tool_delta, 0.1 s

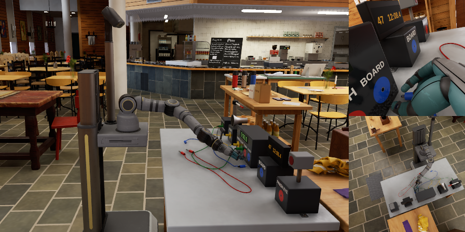R 340 545 1420, 87 50 6, 7 0 -100, 10, tips 13 23 104, 13 56 105, 5 36 62. Base. Camera 588, 0 23 97, 100 -2 0

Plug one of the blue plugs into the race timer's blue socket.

R501501497500500500501t500500500i500500500m500501499 B500500500
